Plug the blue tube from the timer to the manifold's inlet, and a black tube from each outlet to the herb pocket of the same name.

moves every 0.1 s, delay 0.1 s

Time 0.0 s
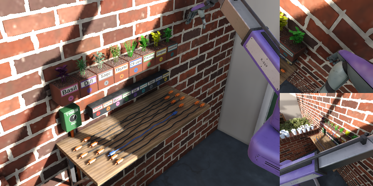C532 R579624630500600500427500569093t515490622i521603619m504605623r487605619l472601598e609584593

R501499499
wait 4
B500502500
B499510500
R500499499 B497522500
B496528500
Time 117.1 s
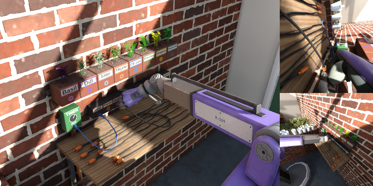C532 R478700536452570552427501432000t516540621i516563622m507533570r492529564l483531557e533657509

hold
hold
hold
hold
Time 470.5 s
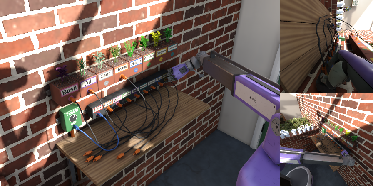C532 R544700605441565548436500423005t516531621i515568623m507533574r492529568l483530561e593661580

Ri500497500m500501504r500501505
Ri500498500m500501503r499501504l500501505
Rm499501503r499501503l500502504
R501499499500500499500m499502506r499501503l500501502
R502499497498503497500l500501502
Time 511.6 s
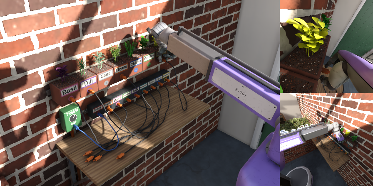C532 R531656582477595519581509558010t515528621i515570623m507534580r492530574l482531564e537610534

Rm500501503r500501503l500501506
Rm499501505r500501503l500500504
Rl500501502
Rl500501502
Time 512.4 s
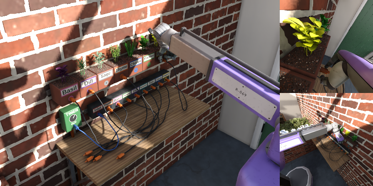C532 R532656582473594521578509561010t515527622i515567623m506536587r491532578l482532570e539611532

R509500492508491507500
R508500492508491507500
R508500492508491507500
R508500492507491508500
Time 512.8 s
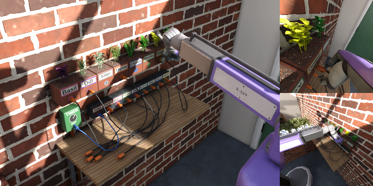C532 R534657579462589526569509571010t515527622i515567623m506536587r491532578l482532570e549614524

R507499494506493506500
hold
hold
hold
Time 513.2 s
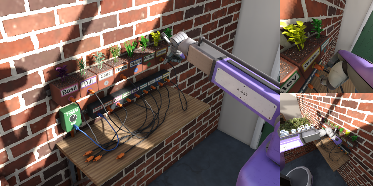C532 R536657577454584528563508577010t515527622i515567623m506536587r491532578l482532570e557617518

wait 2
R500500500500499501500
R499500501t500502500i500497500
Rt500505500i501494499
R500500501
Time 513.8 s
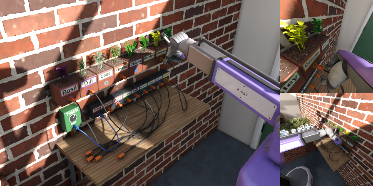C532 R536657578453584528562509578008t515528622i515566623m506536587r491532578l482532570e557617519

Rt500505500
Rt500504500i500501500
Rt500504500i500502501
Rt500504500
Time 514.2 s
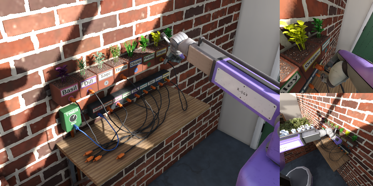C532 R535657578453584528562509578000t515534622i516562622m506536587r491532578l482532570e557617519

Rt500504500
Rt500504500i500498500
Rt500504500i500496499
Rt500504500i500495499
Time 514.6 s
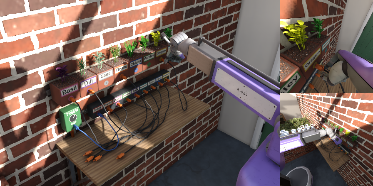C532 R535657578453584528562509578000t515538622i516563622m506536587r491532578l482532570e557617519

Rt500504500
Rt500504500i499507501
Rt500504498i500503500m500499499r500499498l501500500
Rt501512495i501493499m501498496r500499496l501500497
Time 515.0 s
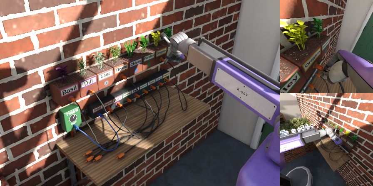C532 R535657578453584528562509578000t516540623i516563622m506537587r491532578l482532570e557617519

Rt502520490i503481495l501499496
Rt499500500i499506501m500500501r500500501l500500501
Rt500508498i500498500m500499500r500500501
Rt501516494i502489497m500498497r500500498l501500500
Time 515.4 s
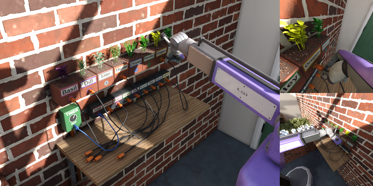C532 R536657578453584528562509578000t516543621i516560622m506537585r492531576l482532567e557617519

Rt502521491i503482495m500498496r500499496l502499496
Rt501517493i502486496r500499496
R500499501t501517493m501498496r500499496l502499496
R499499502i502486496m501498496r500499496l501499496
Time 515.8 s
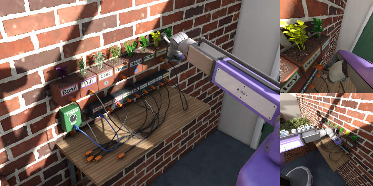C532 R536657578453584528562509578000t516544622i516561622m506537584r492530574l483531565e557617519

R499498502t501518492i502485496m501498496r500499496
Rt502520491i503482495m500498496r500499496l501500497
Rt502522489i503480493m500498496r500499496l501500497
Rt502523489i503479493r500499496
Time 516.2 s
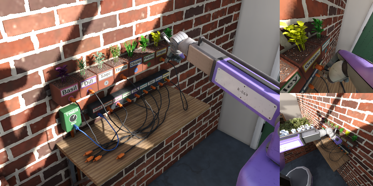C532 R536657578453584528563509577000t516545622i516561622m506537582r492529570l484530560e557617519

R497500502m500499496r500499496l500500498
R496500503i504479493r500500496l500501499
R496500504m501499496l500501499
Rm501499496r500500497l500501499
Rr500500497
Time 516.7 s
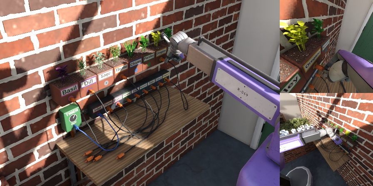C532 R535657578454584528563509577000t516546622i516562622m506537580r492528566l483530558e556617520

R496500503m500499496
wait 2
R494501504
R492502504
R490502505
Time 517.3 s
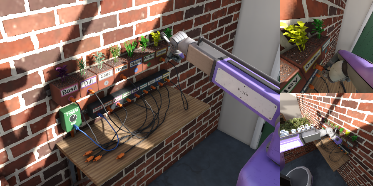C532 R535657579454584528563509577000t514546621i518562622m506537578r492528564l483531556e556617520

R490501506
R489501507
R490501506
R490502506
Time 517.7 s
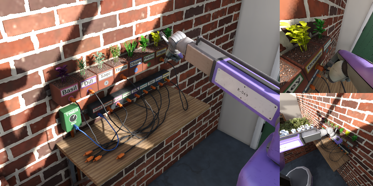C532 R534657579454584528563509577000t512546621i517562622m506537578r492528564l483531556e554617521

hold
hold
R496501502
R501501498
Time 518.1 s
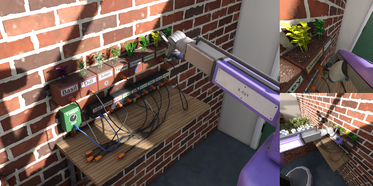C532 R534656579454584528564509577000t512546621i517562622m506537578r492528564l483531556e554617521

R503500496
R504499496
Rt503513493i500483495m501498500r499501502l500500502
Rt501496498i498494498m500499504r499502508l500500505
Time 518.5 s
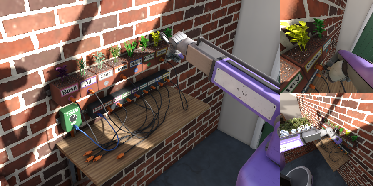C532 R535657579453584528563509577000t514546622i519562622m506537578r492528564l483531556e556617520

Rt501485500i498502500m500499508r499501508l499501512
Rt501484500i498505500r500501505l500501508
Rt500486501i498506501r500501503
R501498499t500494501i499503501m500500502r500501503l500501502
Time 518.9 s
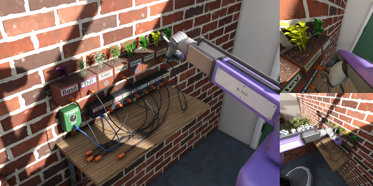C532 R535657578453584528562509578003t515532621i516564622m506536585r492530573l482531565e556617519

R503492498m500500501r500501503l500501502
R506484494t500501500i500499500r500501503l500501502
R508472487501498498500r500501502l500500504
R507466478501496496500
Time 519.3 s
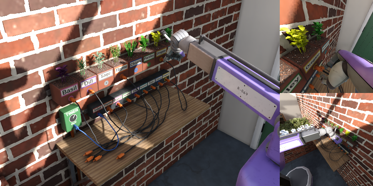C532 R536654577453584528562509578007t515529622i515566623m506536586r492531576l482532567e557614518

R497465463501493491500r500500501l500500502
R486472450501490487500l500500501
R475483441502488483500
R469494438503486481500
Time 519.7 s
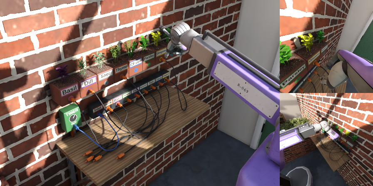C532 R534641562462589525555500584007t515529622i515566623m506536587r492532578l482532570e556604507

R464502438503485480500
R461508439502485481500
R460512441502486481500
R460515442502486481500
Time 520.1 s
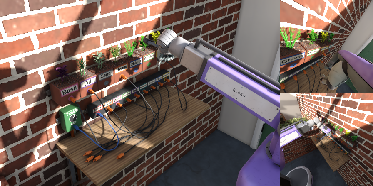C532 R521642539481595523536484592007t515529622i515566623m506536587r492532578l482532570e544605486

R459518443502486481500
R458519444501486482500
R458520446501486482500
R458522446501485482500
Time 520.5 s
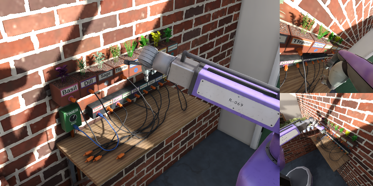C532 R505649517501597525514475596007t515529622i515566623m506536587r492532578l482532570e528611468

R458523446502486482500
R458523447502486482500
R457524447502486482500
R457525448501486481500
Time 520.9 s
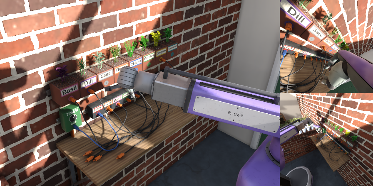C532 R489658497520593530489472595007t515529622i515566623m506536587r492532578l482532570e512619450

R457526450501486482500
R456528451501486482500
R456530454501487482500
R454532456501487481500
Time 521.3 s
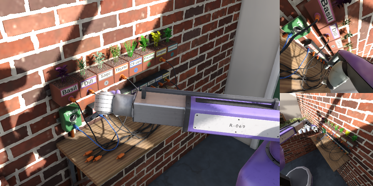C532 R475667480535586536468474591007t515529622i515566623m506536587r492532578l482532570e495629433

R453534461501487481500
R452537465500486481500
R452541472500487481500
R453545478500488482500
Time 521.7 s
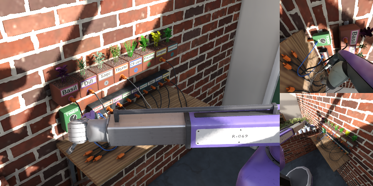C532 R457680464549574545447484583007t515529622i515566623m506536587r492532578l482532570e475642418

R456549486500489483500
R462550494500491485500
R476544501500494489500
R490535505499496494500
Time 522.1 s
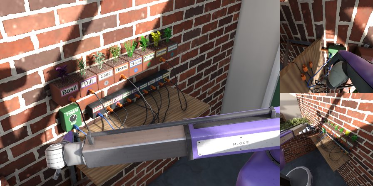C532 R438701458559559554432500574007t515529622i515566623m506536587r492532578l482532570e455660412

R501525507499498497500
R505517507
R505509504
R503503502
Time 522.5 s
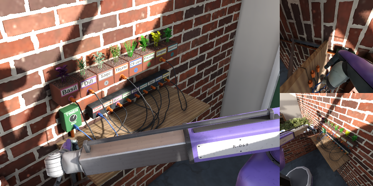C532 R437710461561557555431504572007t515529622i515566623m506536587r492532578l482532570e452671414

hold
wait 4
R501498501
hold
hold
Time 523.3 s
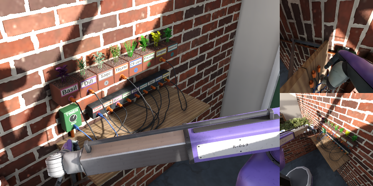C532 R438711461560557555431503572007t515529622i515566623m506536587r492532578l482532570e453672414

hold
R497505515500501500500
R496511528500502500500
R502517530
R511517521
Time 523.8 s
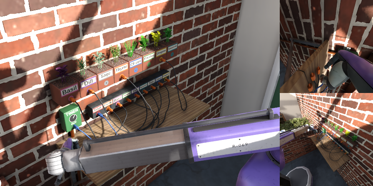C532 R437713466561557554432504573007t515529622i515566623m506536587r492532578l482532570e451674419

R515513513
R513507509
R508504506
R505503504
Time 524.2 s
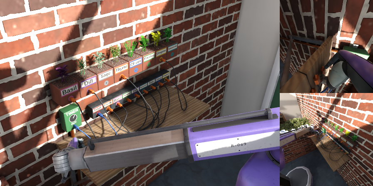C532 R440718472562557554432504573007t515529622i515566623m506536587r492532578l482532570e454678425

hold
R502501501t500501500i500498500
Rt500504500i501495499
Rt500504500
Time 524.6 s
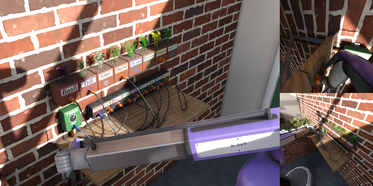C532 R441719473561557554432504573006t515530622i515566623m506536587r492532578l482532570e455679425

Rt501504500
Rt501504500i500502500
Rt500504500i499503501
Rt500499500i499503501
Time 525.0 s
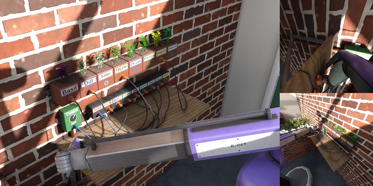C532 R442720473561557554432504573000t515534622i516562622m506536587r492532578l482532570e455680425

hold
Rt500497500i500498500
Ri500496499
Ri500495499
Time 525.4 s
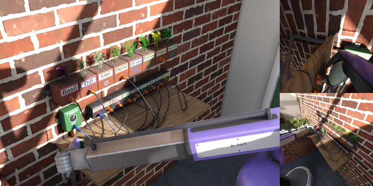C532 R442720473561557554432504573002t515533622i515564623m506536587r492532578l482532570e455680425

Ri500496499
Ri499502500
hold
Rt501503499i500505501
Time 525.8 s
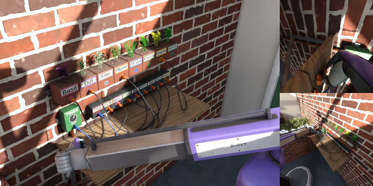C532 R442720473561557554432504573001t515532622i516561622m506536587r492532578l482532570e455680425

Rt501508498i500499500m500499498r500499497l501500499
Rt501512496i501492499m500498496r500499496l502499496
Rt500499501i499503501m500500501r499500500l500501501
Rt500499500i500502500m500501502r500500501l500501502
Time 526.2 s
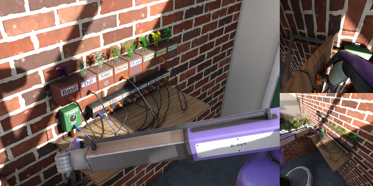C532 R442720473561557554432504573000t515537621i516563622m506535585r492531577l482532569e455680425

Rt501504499i501496499m500501500r500500499l500501501
Rt501513496i502487497m500498496r500499496l501499496
Ri502487497m500498496l502499496
R501498500499500501500m500498496r500499496l502499496
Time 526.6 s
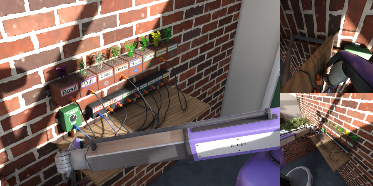C532 R442720473561557554432504573000t515538621i516563622m506536585r492531576l482532568e455680425

R502497500495501505500m501498496r500499496l502500496
R502495501490502511500m501499496r500499496l501499496
R503494502484502518500t502511495m500499496r500499496l501499496
R504493503480502522500m500499496r500499496l500499496
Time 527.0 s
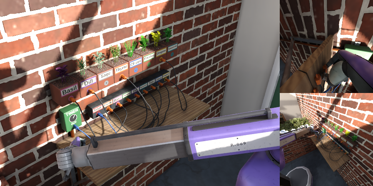C532 R442719473558564550433504574000t515538621i516562622m507533580r492530572l484531563e457676427

R505493504478502525500m500499496r500499496
R505494504477503526500m500499496r500499496
R506495504477503526500m500499496r500500496l501501499
R506497504477502526500m500499496r500500496l501501499
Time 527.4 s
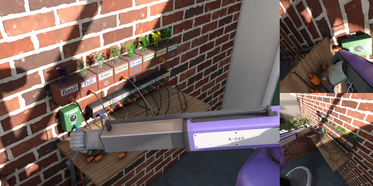C532 R442718474535590527434503575000t515539621i516562622m507533576r492528568l483530559e470665438

R506498505477502527500
R506499505477503527500t501511496m500500497r500500497
R506500504477503526500
R506501504477502526500
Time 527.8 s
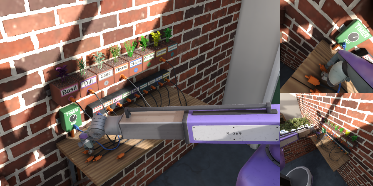C532 R442718474502600497435503576000t516539621i516563622m507532572r492528566l484531557e486662450

R506502504478502527500
R506502504479502526500
R506503503481503523500
R505503503483502520500
